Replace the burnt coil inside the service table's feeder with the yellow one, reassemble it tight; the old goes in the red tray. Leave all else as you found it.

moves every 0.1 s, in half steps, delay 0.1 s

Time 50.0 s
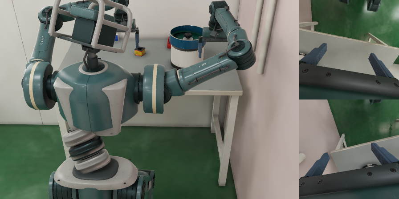C535 R564682590500600500400500508110e573641517 L465678611500600500400500508110e393636593

hold
R500494500 L500494500
R500480500e500482500 L500480500e500482500
R500464500e500464500 L500464500e500464500
R500454500e500456500 L500454500e500456500
R500454500e498454501 L500454500e502456499
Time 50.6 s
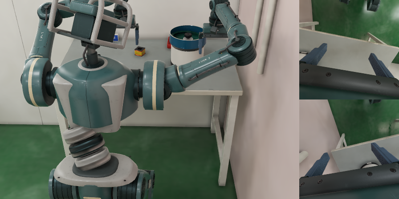C535 R564676590500600500400500508110e573637517 L465672611500600500400500508110e394632593

R500458500e500456500 L500456500e500458500
R500468500e502464499 L500468500e498460501
R500484500e503480501 L500486500e498478501
R500498500
hold
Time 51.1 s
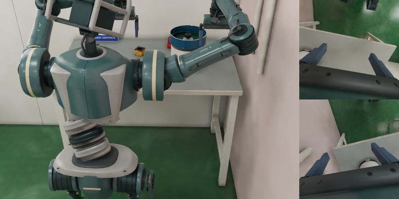C535 R564668590500600500400500508110e573627517 L465664611500600500400500508110e393622593

hold
hold
R480498494 L474502504500520500460
R457500487 L444504509500544500460
R432498481 L417506514500564500460
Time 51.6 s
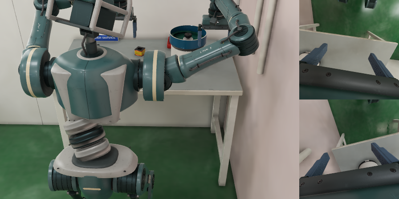C535 R561668589500600500400500508110e573627516 L462664612500600500402500519104e391623594

R422498478 L402508517500576500460
R433498480 L393508518500584500464e404528497
R453498485 L393508518500586500500
R476500492 L395508516499584503500e414526483
L393508518499586503500e416514472
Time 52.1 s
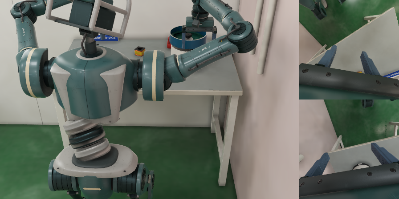C535 R545668584500600500400500508110e572624515 L434667616501600500441500581059e367631594

L393512518500586500500e419520468
L395514516500586500500e423522463
L396520518499586503500e431520461
L397524517501586502500e435526460
L397528517500586500500e438536461
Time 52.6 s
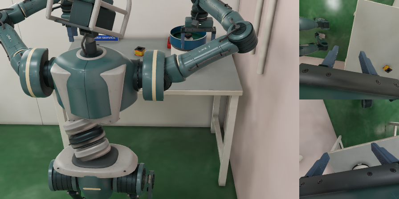C535 R544668584500600500400500508110e572624515 L404671621500600500518500598054e345637585

L397530517500586500500e445538461
L397532517501586502500e451536460
L397532517501586502500e455534458
L397530517501586502500e460530459
L405530517499582503500e469520463
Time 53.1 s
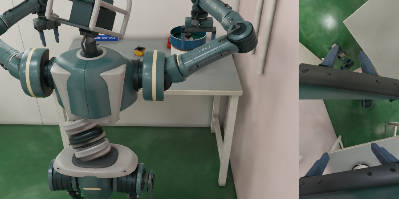C535 R544668584500600500400500508110e572624515 L376680626501600500584499554054e329647573

L423524513498566501500e479518473
L444516509500548500500e484512479
L472508504501526502500e493502488
L492502503e499502498
L501498502500502500500
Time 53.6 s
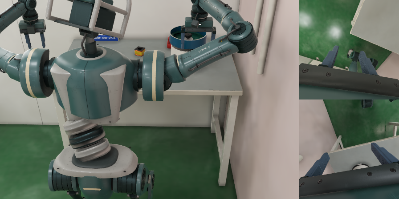C535 R544668584500600500400500508110e572624515 L360684629500600500599500512054e324651566

hold
hold
hold
B501500496
B503501488
B506503479
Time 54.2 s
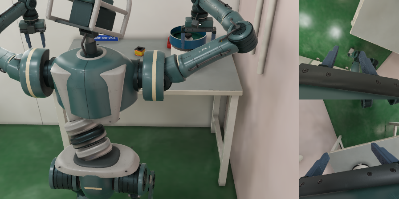C535 R545668583500600500400500508110e572624514 L361684629500600500599500511054e324651567

B509504471
B511504464
B513504457
B515505450
B517506444
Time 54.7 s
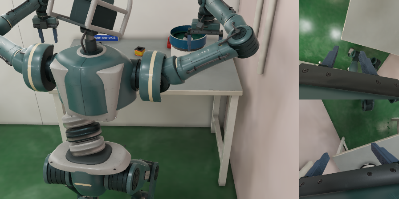C535 R552668576500600500402500520110e570624505 L374684644500600500600500499054e331651587

B519506438
B520507433
B521507428
B523507424
B524507423
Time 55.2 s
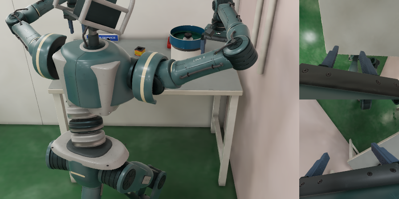C535 R563668559500600500410500544110e563624485 L408684668500600500597500474054e351651623

B524508420
B524508420
B524508419
B524507420
B523507422
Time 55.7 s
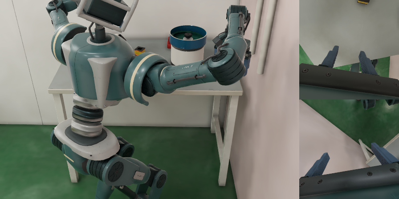C535 R570668535500600500427500569110e548624464 L455684686500600500584500446054e388651661

B522507425
B522507427
B521507432
B519507438
B517506442
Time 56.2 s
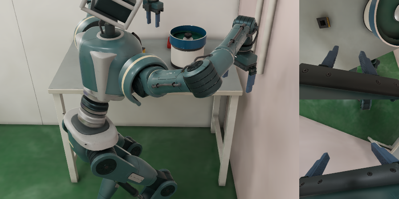C535 R571668511500600500450500587110e529624450 L503684689500600500566500424054e431651683

B515505448
B513504455
B511504463
B509504471
B506503479
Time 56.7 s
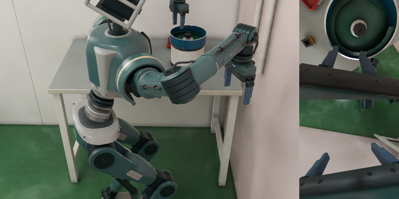C535 R567668496500600500467500594110e515624443 L534684683500600500550500413054e463651691

B504501487
hold
hold
hold
hold
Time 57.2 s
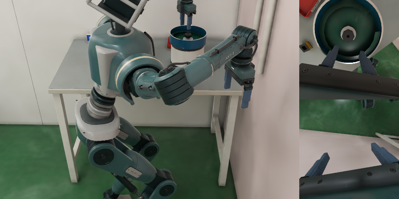C535 R566668493500600500471500596110e511624442 L541684681500600500546500411054e470651692

hold
E502500
E514501
E537504
E566507
E597510
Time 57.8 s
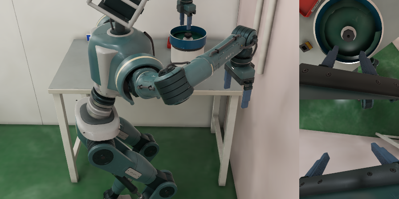C535 R566668493500600500471500596110e511624442 L541684681500600500546500411054e470651692

E623512
E643514
E655515
E659515
E655515
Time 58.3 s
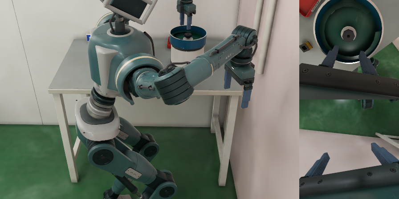C535 R566668493500600500471500596110e511624442 L541684681500600500546500411054e470651692

E642514
E622512
E594509
E561506
hold
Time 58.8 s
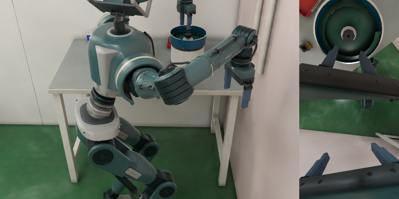C535 R566668493500600500471500596110e511624442 L541684681500600500546500411054e470651692

hold
hold
hold
hold
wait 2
L505506505500480500500
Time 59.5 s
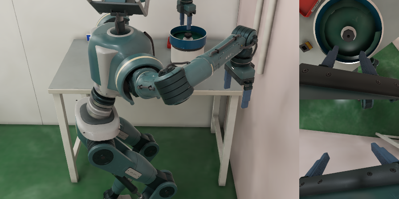C535 R566668493500600500471500596110e511624442 L541684681500600500546500411054e470651692

L510514510500458500500
L515522515500440500500
L520526519500430500500
L518522517500438500500
L510516512500456500500
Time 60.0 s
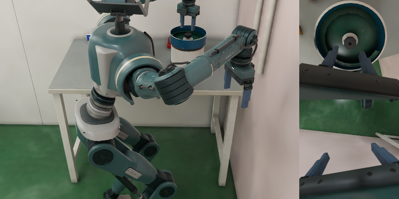C535 R566668493500600500471500596110e511624442 L545689684500600500582500443054e472652692

L505506507502478500500
hold
L500500500500500500500
hold
L500500500500504500500
L500504500500520500500
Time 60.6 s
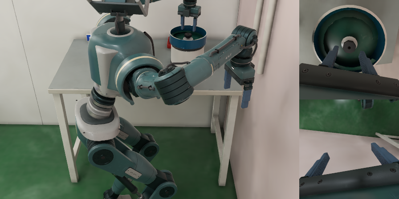C535 R566668493500600500471500596110e511624442 L546690686500600500590500455054e473653692

L500508498500542500500e498498500
L500512498500566500500e496498501
L500514500500582500500e496502501
L500520500500580500500
L500524500500566500500
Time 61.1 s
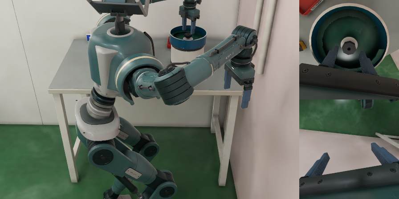C535 R566668493500600500471500596110e511624442 L546694685500600500554500416054e473653692

L498530500500538500500
L500532500500512500472
L500520500
hold
L500500500
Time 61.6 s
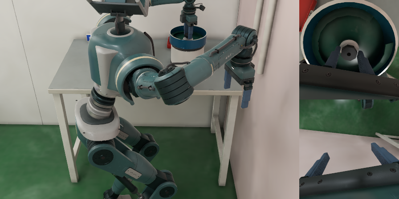C535 R566668493500600500471500596110e511624442 L546700685500600500532500405040e472655692

hold
hold
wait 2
L500500498500456500500
L500500498500410500500
L500500498500392498500e500494500
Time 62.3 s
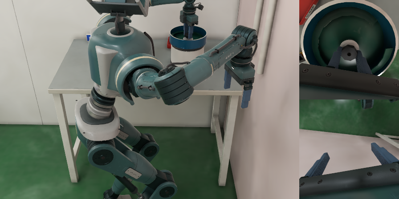C535 R566668493500600500471500596110e511624442 L546700685500600500553500415036e472656692

L500500500500394498500
L500500500500394498500
L500500500500394498500
L500500500502392498500e500498500
L500500500502392498500
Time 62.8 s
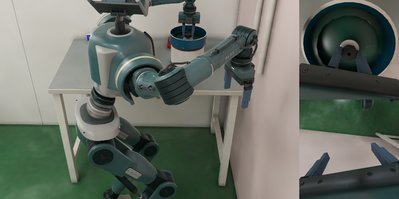C535 R566668493500600500471500596110e511624442 L546700685499600500600501500036e472655692

L498500500502392498500
L498500500502394498500e496496501
L498500500502392500500
L498500500502392500500
L498500498502394500500
